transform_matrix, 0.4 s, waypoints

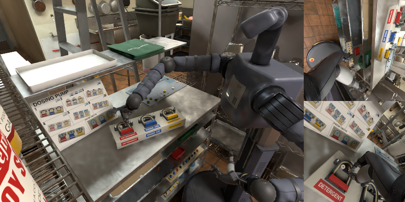R 648 -128 102, 0 0 -100, 51 -86 0, 4, tips 15 33 125, 16 59 126, 6 45 63, -10 42 56, -22 42 51. L 194 176 102, -13 -99 -5, -51 3 86, 96, tips 15 12 123, 21 -106 124, 4 -106 125, -13 -107 122, -28 -104 102. Base. Camera 531 671 771, -4 -83 -56, -100 6 -1
right matrix: 0.859 0.512 -0.003 0.648 0.512 -0.859 -0.003 -0.128 -0.004 0.001 -1.000 0.102; gripper: 0.004; thumb: 0.015 0.033 0.125; index: 0.016 0.059 0.126; middle: 0.006 0.045 0.063; ring: -0.010 0.042 0.056; little: -0.022 0.042 0.051
left matrix: 0.848 -0.512 -0.135 0.194 -0.142 0.026 -0.990 0.176 0.510 0.859 -0.051 0.102; gripper: 0.096; thumb: 0.015 0.012 0.123; index: 0.021 -0.106 0.124; middle: 0.004 -0.106 0.125; ring: -0.013 -0.107 0.122; little: -0.028 -0.104 0.102
base: 0.000 0.000 0.000

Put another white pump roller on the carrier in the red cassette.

right matrix: 0.859 0.513 -0.012 0.648 0.512 -0.859 -0.014 -0.129 -0.018 0.005 -1.000 0.094; gripper: 0.000; thumb: 0.016 0.044 0.121; index: 0.018 0.048 0.123; ring: -0.011 0.042 0.056
left matrix: 0.848 -0.512 -0.135 0.193 -0.142 0.026 -0.990 0.176 0.510 0.859 -0.051 0.102
